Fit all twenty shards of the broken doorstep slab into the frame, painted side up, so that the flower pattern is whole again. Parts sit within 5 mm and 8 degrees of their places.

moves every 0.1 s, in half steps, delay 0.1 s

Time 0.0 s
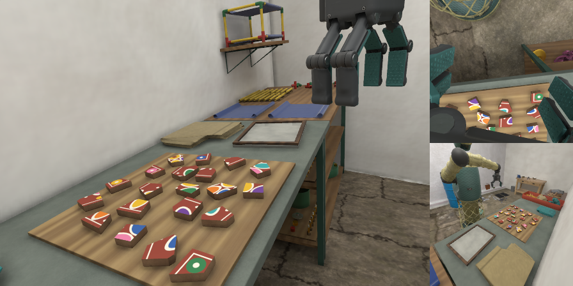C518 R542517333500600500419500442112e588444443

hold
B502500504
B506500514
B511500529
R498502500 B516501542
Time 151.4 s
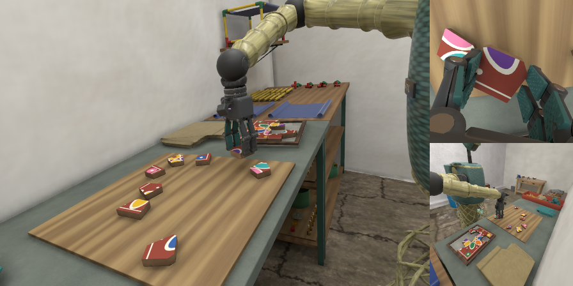C518 R512565439499600500445499583059e590472527

R563500585500524500500e620524541
R561498585500522498500
R561498585502522498500
R562498583502524500500
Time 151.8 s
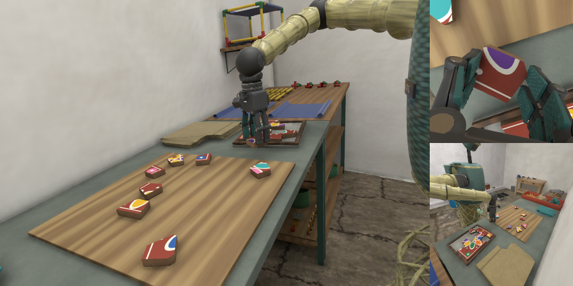C518 R525565456499600500458500591059e611475533

R562498583500524500500
R563498585500524498500
R561500587502524498500
R561498585502522498500
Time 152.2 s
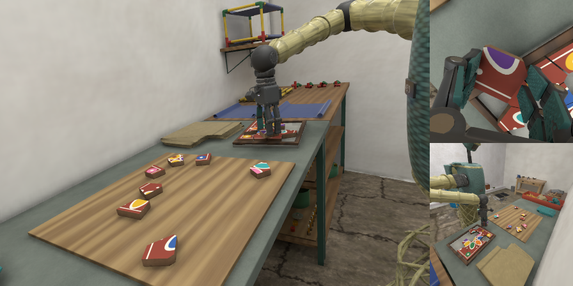C518 R540565477499600500478500598059e646484536

R561498585502522500500
R561498587502524500500
R561502587502524498500
R561504585502522498500
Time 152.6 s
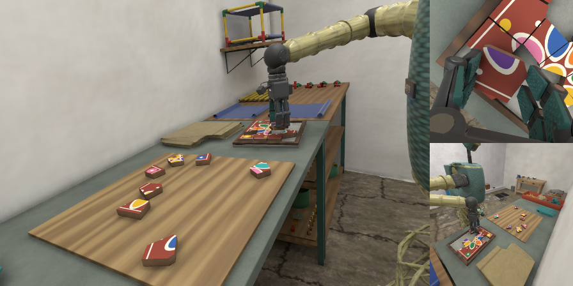C518 R553565493499600500494500600059e665491533

R558508579502522500500
R553512572500520500500
R542514561500516498500
R531514548502512498500
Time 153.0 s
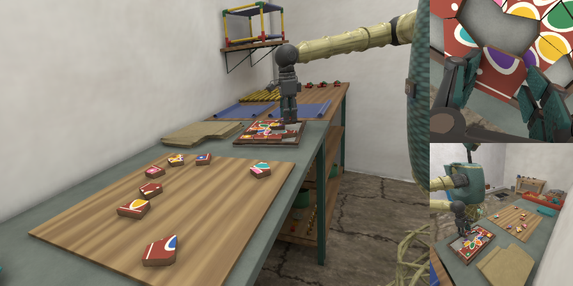C518 R567568512499600500511500599059e688504526

R521510530502508498500e523506490
R512504517502506500500
R503500508
R500498502
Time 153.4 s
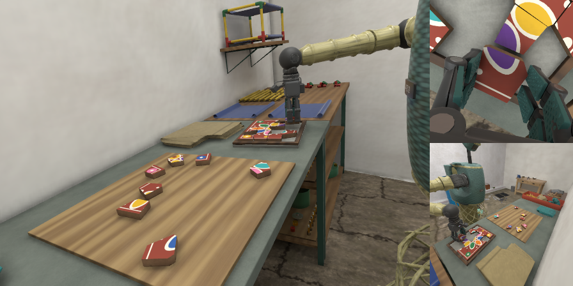C518 R571570519499600501518499598059e691505524

hold
hold
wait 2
R498498498
hold
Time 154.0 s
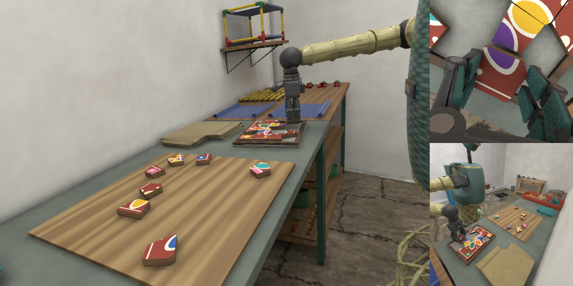C518 R571570519499600501517499598059e691505524

hold
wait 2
R498502498
R498506500
R500508500
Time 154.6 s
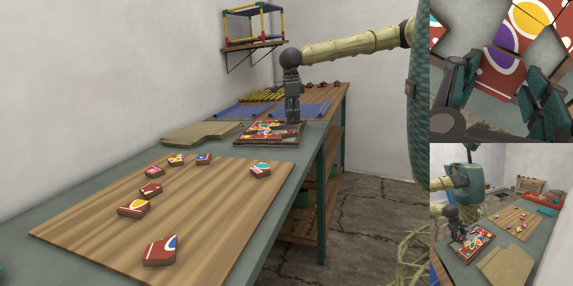C518 R571571519499600501517499598059e691505524

R500508498
R500508498
R500508498
R500508498
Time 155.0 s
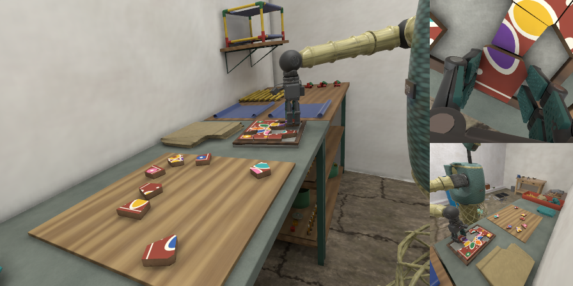C518 R571573519499600501517499598059e691505524

R500510498
R498510500
R498508500
R500504498
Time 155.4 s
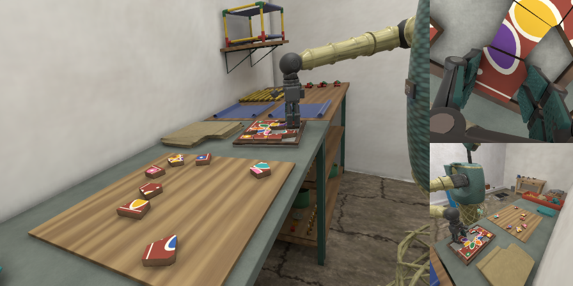C518 R571576519499600501517499598059e690505525

hold
hold
hold
R500500500500500500510
R500500500500500500505
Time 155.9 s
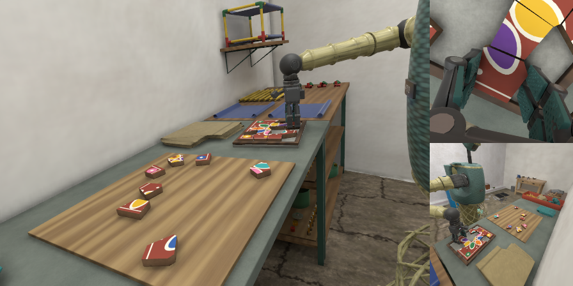C518 R571576519499600501517499598059e691505524

hold
hold
hold
hold
R498490498
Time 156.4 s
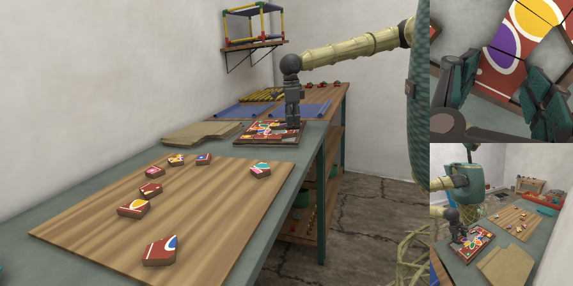C518 R571576519499600501517499598064e691505524

R496480496
R487468487
R476460475500502500500
R458464459
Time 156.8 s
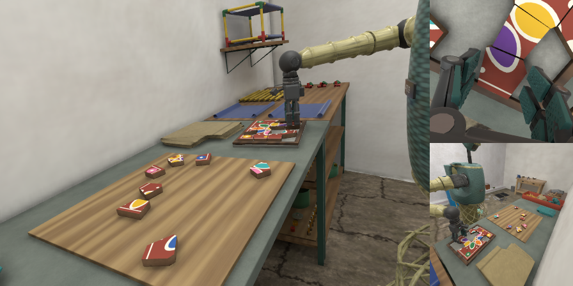C518 R569571517499600501518499598064e688503526

R443476446500504498500
R432490435500506498500
R425496426500504500500
R424498424500504502500
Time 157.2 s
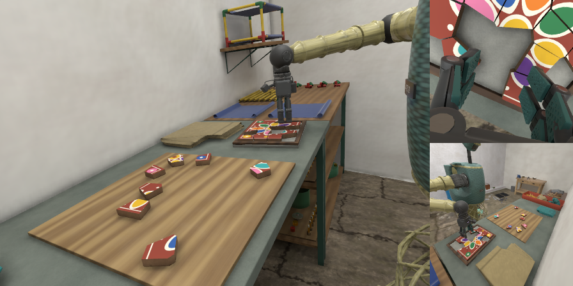C518 R556567504500600501521499598064e669494533

R424500424498506502500
R424500424498506500500
R423500426500504500500
R423500426500504502500
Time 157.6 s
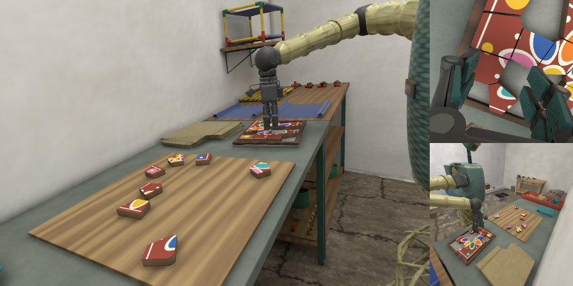C518 R541567490500600501524499597064e649485536

R423498426498504502500e382472496
R423498426498504502500e382476490
R423500426500506502500e381480483
R424500424500506500500
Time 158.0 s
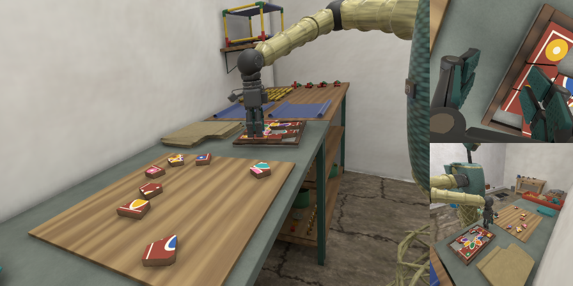C518 R522566471500600501528499596064e615476534

R422500423498506502500
R421500425498504502500
R423498428500504502500
R423500426500504502500e394492457
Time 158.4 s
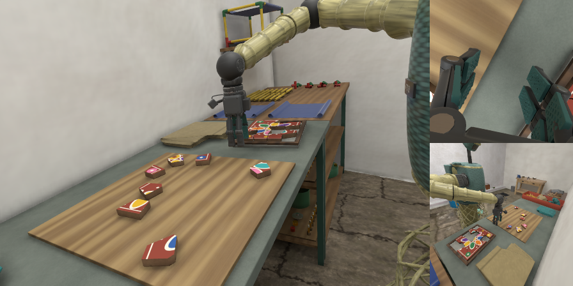C518 R505567455500600501532499595064e589472526

R424500424500506500500e398500455
R423500426
R423498428498504502500
R425500426498506502500
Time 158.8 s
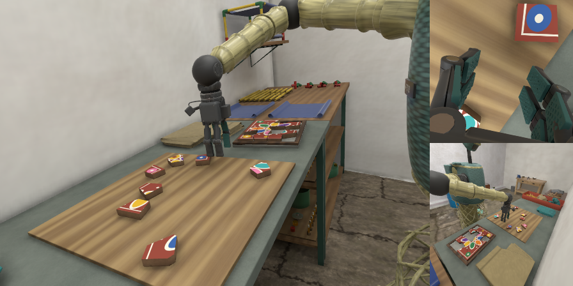C518 R490567440501600501535499594064e572471518

R425500426500506502500
R423498426500504502500e420504439
R423498426500504502500e420512435
R425500428500504502500
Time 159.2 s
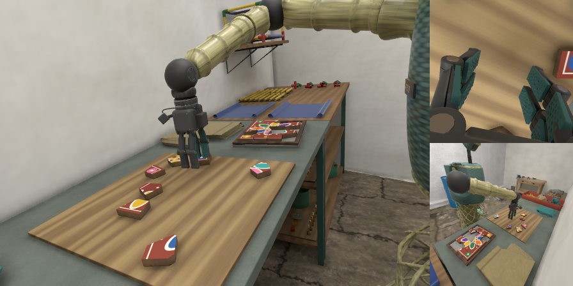C518 R473566423500600500539500592064e553471505

R423500428500506502500
R423502426500506502500
R425506426500504502500
R429510432500504502500
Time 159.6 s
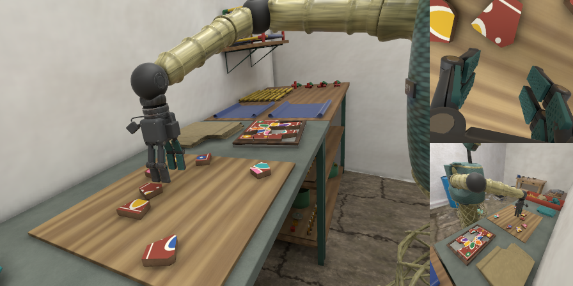C518 R454567405500600500543500590064e533474484

R434512439500504502500
R447514450500504502500
R460514462
R472510477500502502500
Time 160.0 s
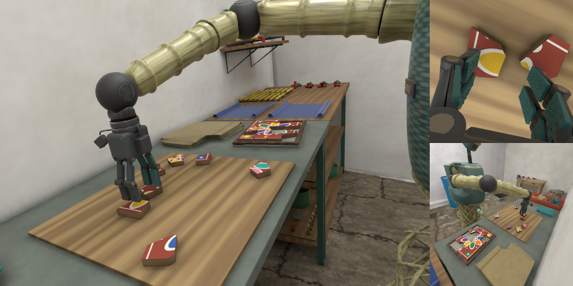C518 R441570392500600500545500589064e523478471

R483506486
hold
R498500498
hold
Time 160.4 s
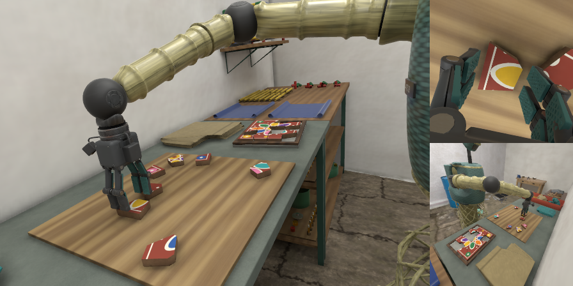C518 R438571389500600500546500589064e521479468

R500500500
hold
hold
R502500502
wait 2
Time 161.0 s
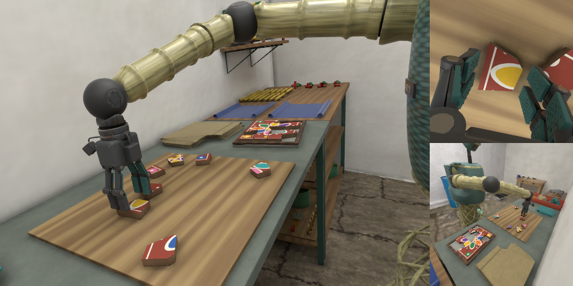C518 R438571389500600500546500589064e521479468

R500500500
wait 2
R500504500
R500508500
R500516498
R502520498
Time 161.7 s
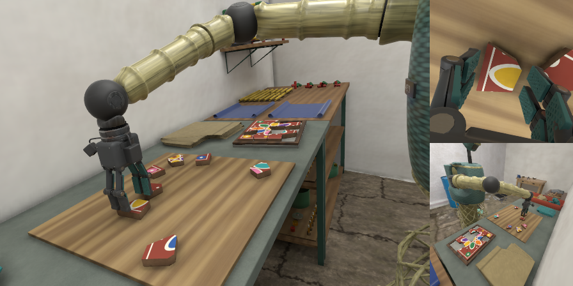C518 R438572390500600500546500589064e521479468

R502518498e498520502
R500510500e500512502
hold
R500500500
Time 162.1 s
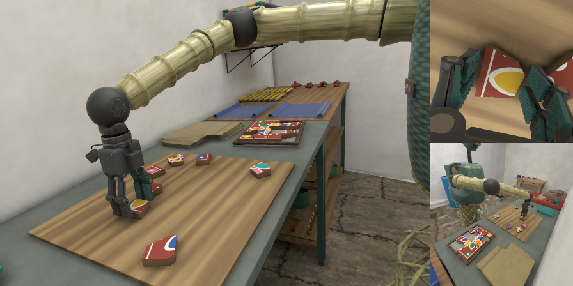C518 R438576390500600500546500589064e521482468

R500500498500500500477
hold
hold
hold
